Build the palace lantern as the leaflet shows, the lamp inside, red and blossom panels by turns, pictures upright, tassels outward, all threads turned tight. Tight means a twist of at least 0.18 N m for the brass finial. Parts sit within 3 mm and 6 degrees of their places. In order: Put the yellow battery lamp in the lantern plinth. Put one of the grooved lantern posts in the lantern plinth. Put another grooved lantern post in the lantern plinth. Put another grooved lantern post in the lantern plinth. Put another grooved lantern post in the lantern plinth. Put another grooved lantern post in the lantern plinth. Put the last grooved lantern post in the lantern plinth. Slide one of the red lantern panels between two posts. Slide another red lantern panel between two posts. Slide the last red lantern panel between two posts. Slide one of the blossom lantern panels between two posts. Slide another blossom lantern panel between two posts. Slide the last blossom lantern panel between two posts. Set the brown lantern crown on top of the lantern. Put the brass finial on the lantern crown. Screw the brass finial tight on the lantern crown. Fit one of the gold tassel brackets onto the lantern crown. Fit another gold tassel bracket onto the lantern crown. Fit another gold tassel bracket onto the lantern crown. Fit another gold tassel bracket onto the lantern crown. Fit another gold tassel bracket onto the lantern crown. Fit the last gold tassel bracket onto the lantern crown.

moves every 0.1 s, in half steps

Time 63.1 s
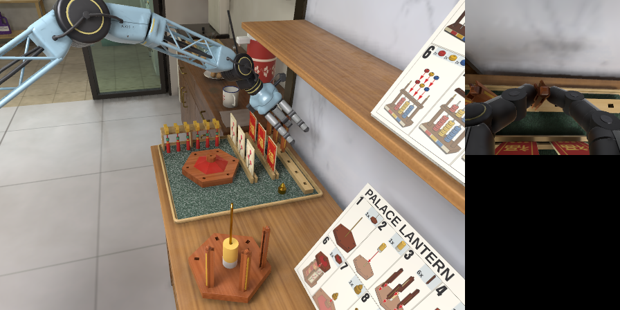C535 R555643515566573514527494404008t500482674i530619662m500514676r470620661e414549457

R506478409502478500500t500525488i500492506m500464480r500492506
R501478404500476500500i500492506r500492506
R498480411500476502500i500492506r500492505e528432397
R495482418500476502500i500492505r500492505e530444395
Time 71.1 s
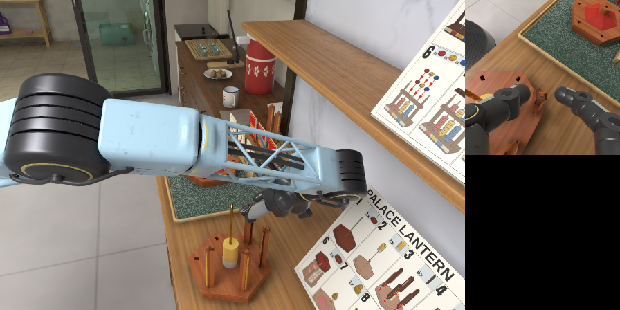C535 R519641406448570550564493577029t500473675i530620661m500525678r470619662e450555342

R501466540505518507500r500506495
R502484569503532504500i500502498
R503494595500542502500
R502496613498552498500
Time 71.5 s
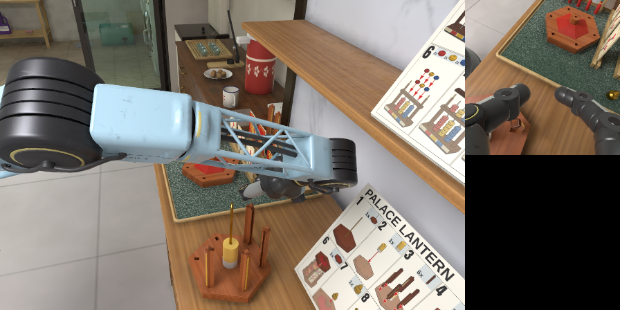C535 R520636420457567561578494562029t500473675i530624657m500525678r470624657e447549343

R506494623493558495500
R509486624486562492500
R511482624482564491500
R510480612480560491500
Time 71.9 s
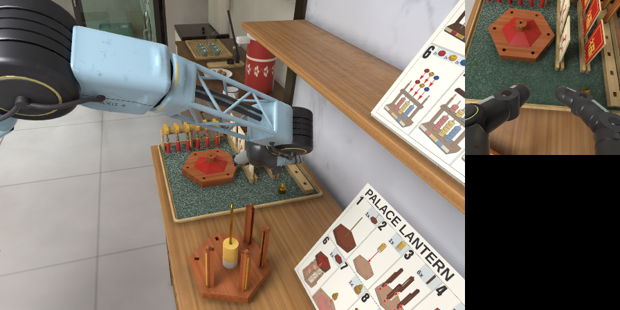C535 R522634445486574566597495525029t500473675i530624657m500525678r470625657e439533353

R510478598480552493500
R512480587483548495500e461440588
R509484582485544497500e465454586
R506488576487540498500
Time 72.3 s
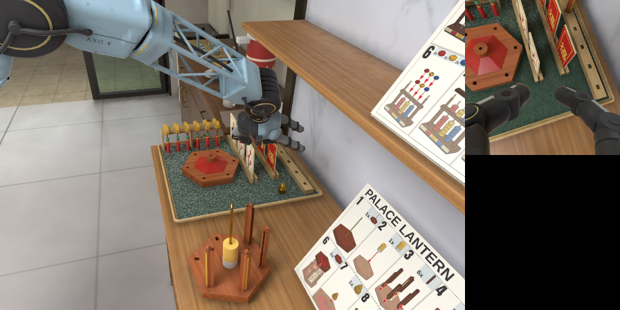C535 R525631462508581559600494495029t500473675i530624657m500525678r470625657e431520371

R506488576489538498500e469470595
R507488580492540499500e471478587
R505488580492542499500e475484584
R505490580494542499500e475490586
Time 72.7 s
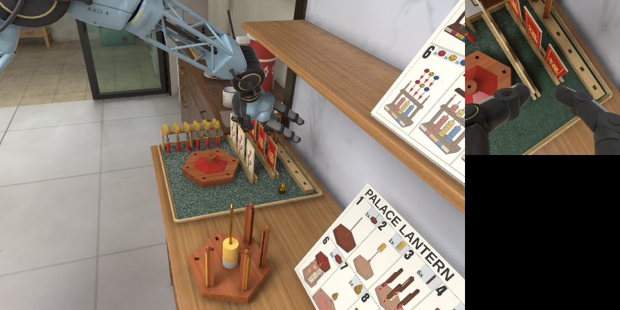C535 R526628480524585548593494465029t500473675i530624657m500525678r470625657e426516388

R507492582496540499500e476496590
R509496580498542498500e476502592
R510498579500542498500e477508594
R511502581501542496500e477514596
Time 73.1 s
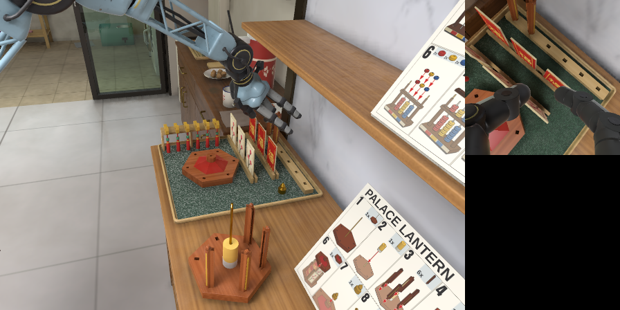C535 R528627496536585538579494439029t500473675i530624657m500525678r470625657e422517406

R513504583503542493500e475520598
R515508583505542493500e476526602
R514510579504540491500e472532605
R517514572504536489500
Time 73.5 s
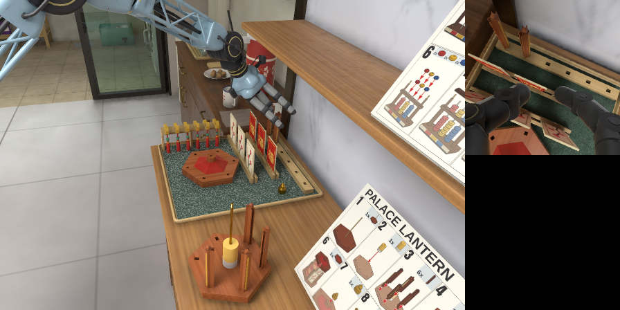C535 R531629513548583529558494419029t500473675i530624657m500525678r470625657e418522426

R516514566504534489500
R516514564504532489500
R522522565504532487500
R531534570503534485500
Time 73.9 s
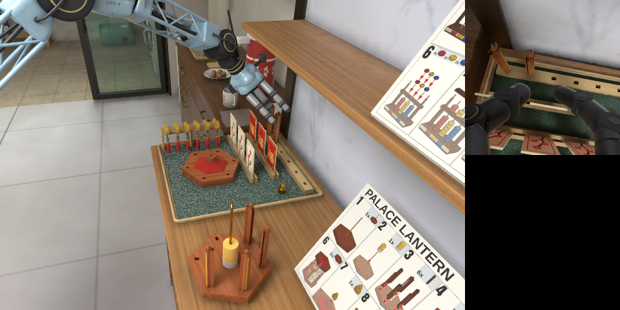C535 R535632526559579519537495407029t500473675i530624657m500525678r470625657e412533446

R532542563503528485500
R530542541502516489500
R523530514
R514516501499502496500
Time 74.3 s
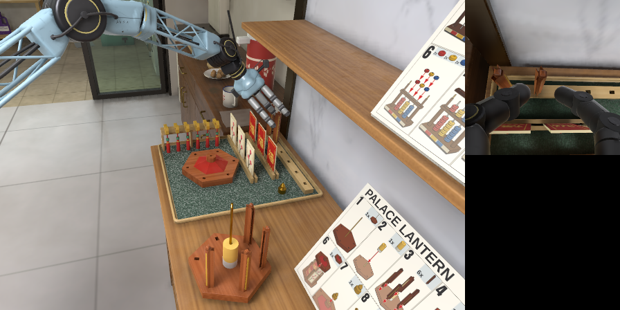C535 R542640534565575512524494403029t500473675i530624657m500525678r470625657e411548459

hold
hold
R502500498
hold
